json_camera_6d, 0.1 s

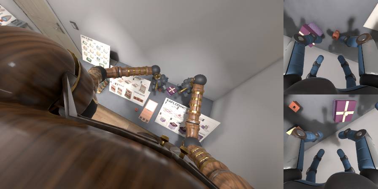R 407 -57 969, 9 12 99, 24 -97 10, 70, tips 0 -45 179, 45 0 179, 0 45 179, -45 0 179. L 198 -95 1065, 33 33 89, -80 59 8, 79, tips 0 49 179, 49 0 179, 0 -49 179, -49 0 179. Camera 1026, 0 -45 -89
{"right": {"position": [0.407, -0.057, 0.969], "rotation": [-0.967, -0.225, 0.119, 0.237, -0.966, 0.100], "gripper": 0.070, "thumb": [0.000, -0.045, 0.179], "index": [0.045, 0.000, 0.179], "middle": [0.000, 0.045, 0.179], "ring": [-0.045, 0.000, 0.179]}, "left": {"position": [0.198, -0.095, 1.065], "rotation": [0.494, 0.739, -0.457, -0.804, 0.589, 0.083], "gripper": 0.079, "thumb": [0.000, 0.049, 0.179], "index": [0.049, 0.000, 0.179], "middle": [0.000, -0.049, 0.179], "ring": [-0.049, 0.000, 0.179]}}

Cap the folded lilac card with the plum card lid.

{"right": {"position": [0.412, -0.056, 0.967], "rotation": [-0.967, -0.224, 0.123, 0.233, -0.970, 0.069], "gripper": 0.070, "thumb": [0.000, -0.045, 0.179], "index": [0.045, 0.000, 0.179], "middle": [0.000, 0.045, 0.179], "ring": [-0.045, 0.000, 0.179]}, "left": {"position": [0.197, -0.097, 1.063], "rotation": [0.499, 0.743, -0.446, -0.802, 0.591, 0.087], "gripper": 0.079, "thumb": [0.000, 0.049, 0.179], "index": [0.049, 0.000, 0.179], "middle": [0.000, -0.049, 0.179], "ring": [-0.049, 0.000, 0.179]}}
